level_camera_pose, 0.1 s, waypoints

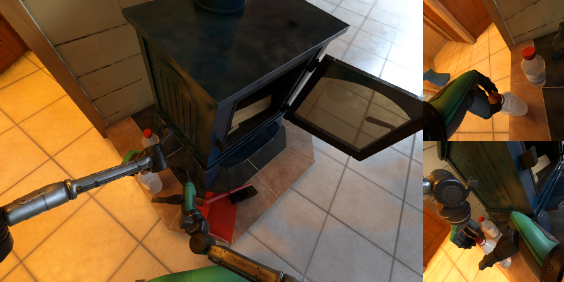R -101 614 181, -85 35 39, 42 1 91, 96, tips 15 -12 123, 21 106 124, 4 106 125, -13 107 122, -28 104 102. L -197 663 258, 2 100 1, 94 -1 -34, 25, tips 15 -24 124, 20 -63 126, 4 -65 125, -12 -58 122, -28 -60 109. Camera 978, 7 87 49, 100 -8 0
R475653295415535539542501591096t500500500i500500500m500500500r500500500l500500500 L451666315502600501594499466025t500500500i500500500m500500500r500500500l500500500

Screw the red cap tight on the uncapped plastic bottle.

L451666315502600501594499465010t502471490i500518493m501512496
